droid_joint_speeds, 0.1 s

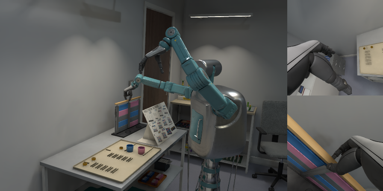R joints 90 71 -69 56 62 -69 20, 512 -691 287, -5 -7 -100, 79 -61 1, 7, tips 18 33 124, 17 64 126, 7 45 62. L joints 131 26 -63 70 79 -115 42, 478 184 624, 0 0 -100, -100 0 0, 96, tips 15 12 123, 21 -106 124, 4 -106 125. Torso joints 348. Base. Camera 742 1542 750, -16 -97 -18, -99 16 4

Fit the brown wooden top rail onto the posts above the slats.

[-0.05, 0.01, 0.00, 0.02, 0.01, 0.04, 0.03, 1.00, 0.000, 0.000, 0.000, 0.000, 0.000, 0.000, 0.000, 0.000, 0.000, 0.00, 0.00, 0.00, 0.00, 0.00, 0.00, 0.00, 0.00, 0.000, 0.000, 0.000, 0.000, 0.000, 0.000, 0.000, 0.000, 0.000, 0.000, 0.000, 0.000, 0.00]
